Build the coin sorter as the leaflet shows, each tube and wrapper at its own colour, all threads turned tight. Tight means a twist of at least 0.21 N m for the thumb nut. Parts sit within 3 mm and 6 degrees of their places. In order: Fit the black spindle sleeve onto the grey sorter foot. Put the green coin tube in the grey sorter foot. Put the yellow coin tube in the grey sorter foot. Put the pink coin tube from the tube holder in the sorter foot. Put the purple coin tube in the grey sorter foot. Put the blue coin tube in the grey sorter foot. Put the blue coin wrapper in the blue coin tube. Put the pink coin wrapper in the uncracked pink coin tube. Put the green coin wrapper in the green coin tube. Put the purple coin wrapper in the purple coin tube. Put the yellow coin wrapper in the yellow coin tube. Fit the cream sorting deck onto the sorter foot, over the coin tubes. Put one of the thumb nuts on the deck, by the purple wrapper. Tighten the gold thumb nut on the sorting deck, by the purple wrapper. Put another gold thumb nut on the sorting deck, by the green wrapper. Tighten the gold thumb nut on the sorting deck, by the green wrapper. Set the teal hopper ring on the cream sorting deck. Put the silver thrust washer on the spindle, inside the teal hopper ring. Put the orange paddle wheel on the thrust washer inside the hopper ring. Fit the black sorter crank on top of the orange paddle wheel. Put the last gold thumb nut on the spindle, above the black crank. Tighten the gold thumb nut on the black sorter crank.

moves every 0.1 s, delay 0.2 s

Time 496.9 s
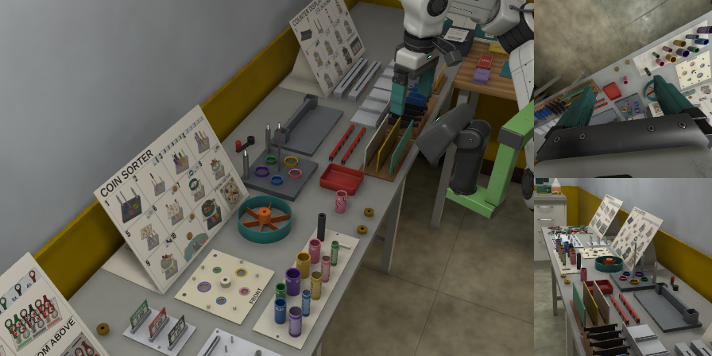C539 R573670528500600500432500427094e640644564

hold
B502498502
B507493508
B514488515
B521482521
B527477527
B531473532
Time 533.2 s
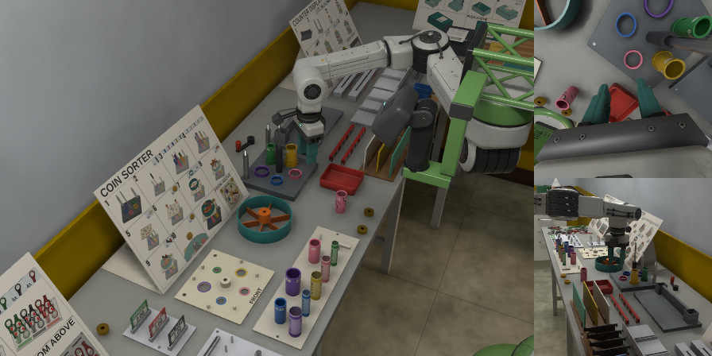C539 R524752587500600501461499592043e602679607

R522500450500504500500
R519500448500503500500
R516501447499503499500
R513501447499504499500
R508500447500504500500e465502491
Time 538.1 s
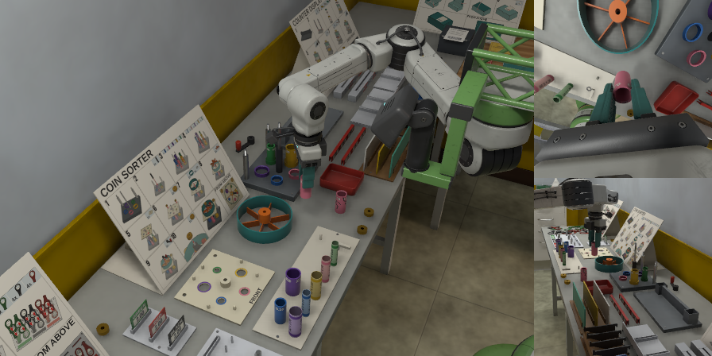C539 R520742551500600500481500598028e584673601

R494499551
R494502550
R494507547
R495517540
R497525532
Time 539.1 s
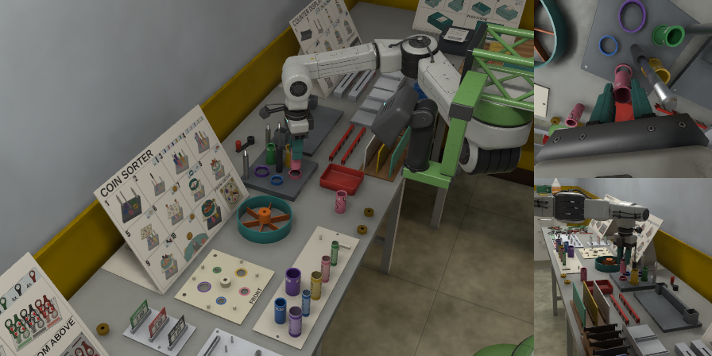C539 R515753593500600500481500598028e595682606

hold
R500503500
R500507500
R500510500
R500511500
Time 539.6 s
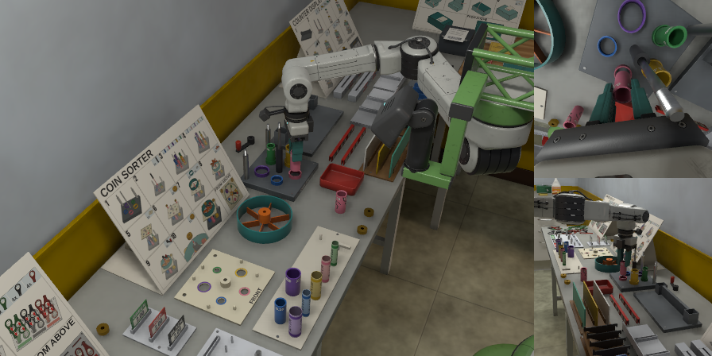C539 R515754593500600500482500598028e595683606

R500511500
R500509500
R500505500
hold
hold
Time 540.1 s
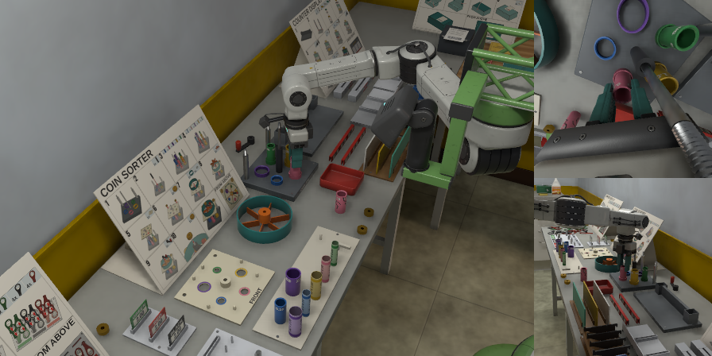C539 R514760593500600500482500598028e594686606

R501500500501500500512
hold
R500500500500500500500
R500500500
hold
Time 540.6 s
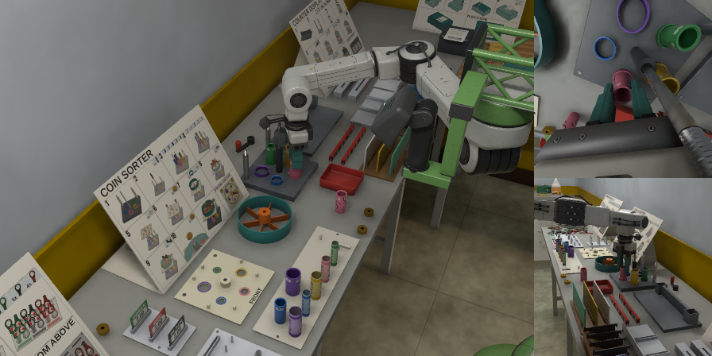C539 R515760593500600501482499598028e594686606

hold
R500498500
R500490500
R500480498
R500470489
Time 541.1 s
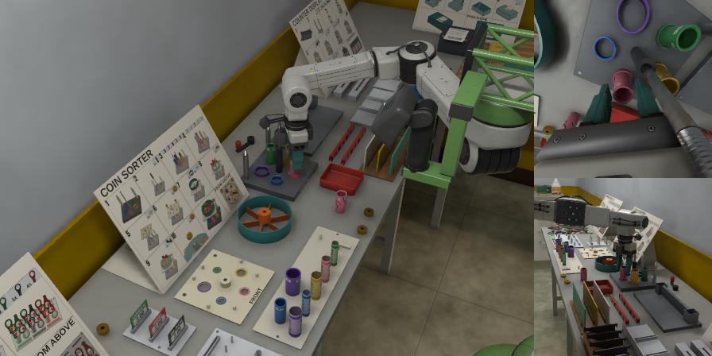C539 R515760593500600500482500598040e594686606

R499467477500501499500
R499479462500502498500
R498494450500502498503e481496494
R498502444500502498500
R498503443500502498500
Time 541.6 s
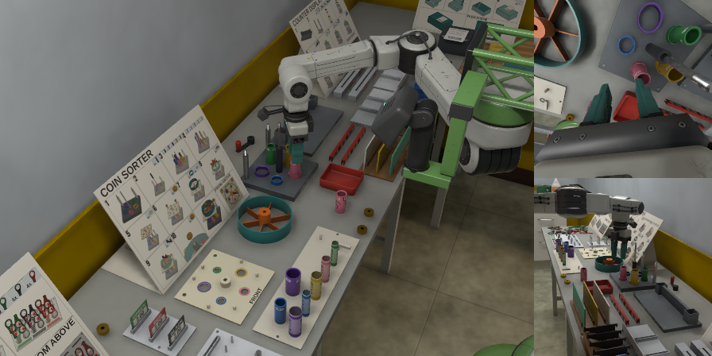C539 R514747581502600501483500599040e592678605

R498503444500502498500
R498503444500502498504
R499503444500502498500
R499503443500502498500
R498503443500502498500
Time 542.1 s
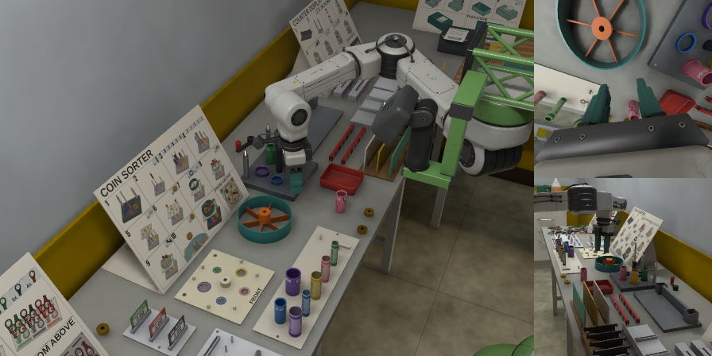C539 R513749550505600501487500599044e577678599

R498503443500502498500
R498502444500502498503
R498502444500502498500
R498503444500502498500
R499503444500502498500
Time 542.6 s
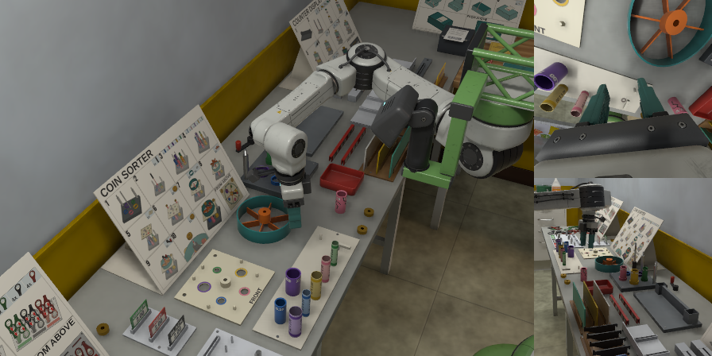C539 R512751520509600502491499600047e557678586

R499503445500501498500
R498502447500501498500
R498502458499502499500
R500501472499501499500
R500500487
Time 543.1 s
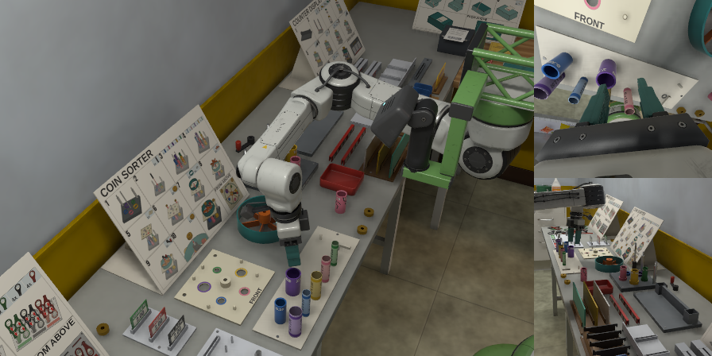C539 R511752491514599502494499600047e539680565

R500500496500500500500
hold
hold
R500505500
R501511500
R501518500
